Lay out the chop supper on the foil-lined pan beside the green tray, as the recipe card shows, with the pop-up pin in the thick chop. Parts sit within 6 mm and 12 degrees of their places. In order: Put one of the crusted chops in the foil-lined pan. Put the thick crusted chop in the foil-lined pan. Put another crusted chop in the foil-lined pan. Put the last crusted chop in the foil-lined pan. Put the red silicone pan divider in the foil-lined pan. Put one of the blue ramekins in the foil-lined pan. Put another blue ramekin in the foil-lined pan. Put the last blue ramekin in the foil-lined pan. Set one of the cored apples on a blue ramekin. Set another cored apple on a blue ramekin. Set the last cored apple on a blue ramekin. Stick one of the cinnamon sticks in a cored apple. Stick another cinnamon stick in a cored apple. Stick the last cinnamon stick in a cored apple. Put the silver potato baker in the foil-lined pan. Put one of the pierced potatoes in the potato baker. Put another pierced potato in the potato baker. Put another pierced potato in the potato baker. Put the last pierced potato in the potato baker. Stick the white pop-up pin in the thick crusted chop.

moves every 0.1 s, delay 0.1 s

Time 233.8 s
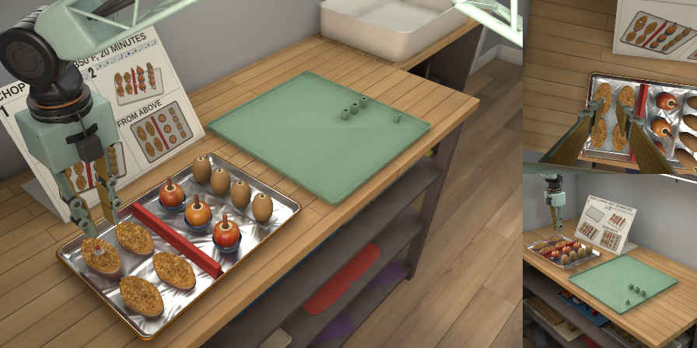C540 R424652402499600500567500574032e533523384

R518461528
R518463527
R516467525
R514477522
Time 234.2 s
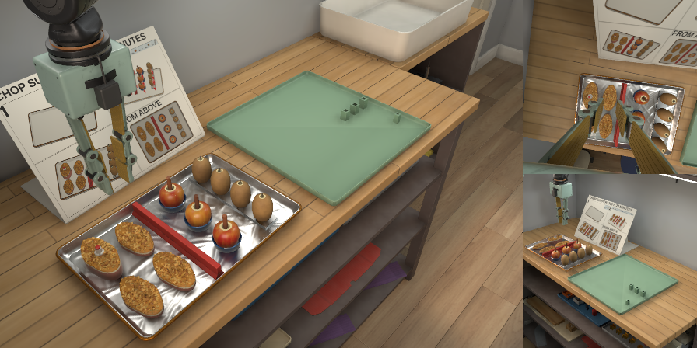C540 R432636413499600500567501574032e542511390

R511488518
R507500510
R502506504
R500506500
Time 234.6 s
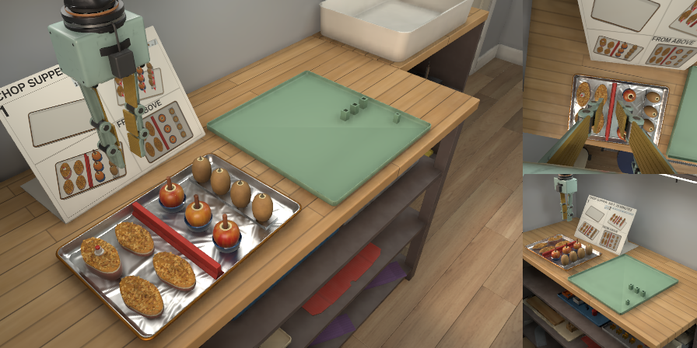C540 R437629420499600500567501574032e546507394

hold
R500500500
hold
hold
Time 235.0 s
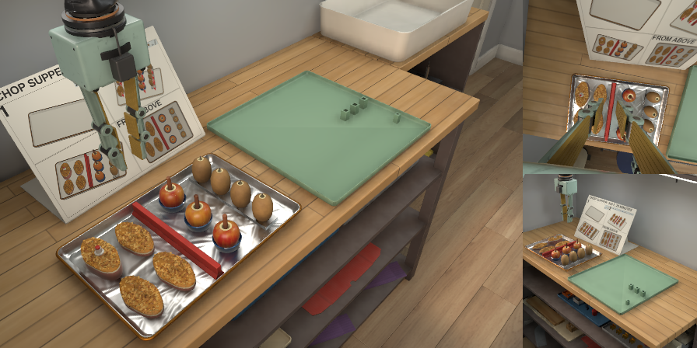C540 R437631420500600500567500574032e545508394

hold
hold
hold
hold
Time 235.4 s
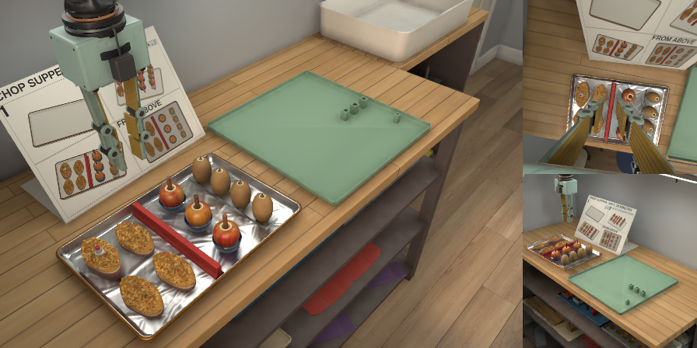C540 R437631421500600500567500574032e545508394

hold
hold
hold
hold
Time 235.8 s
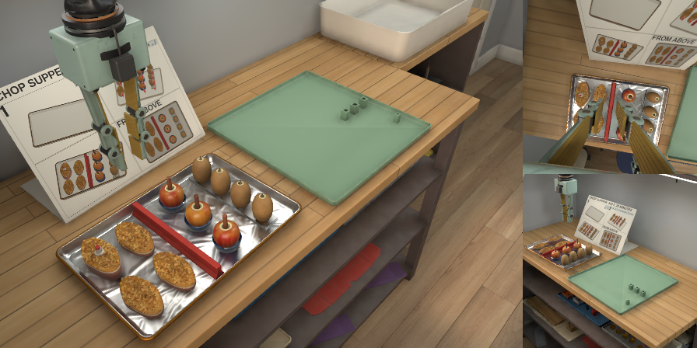C540 R437631421500600500567500574032e545508393

done
